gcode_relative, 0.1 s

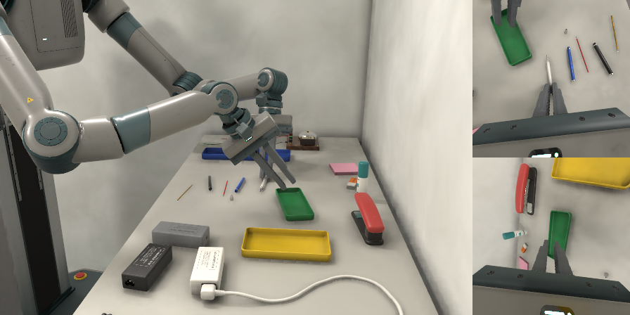R 759 -75 66, 53 29 -79, -77 -22 -60, 15. L 675 83 17, 2 -36 -93, -100 -6 0, 8. Camera 924 -1041 454, -27 91 -32, 96 28 -2

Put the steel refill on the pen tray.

T2 G91 G1 X1.2 Y-0.6 Z8.0 A0.0 B0.0 C0.0 S0.0
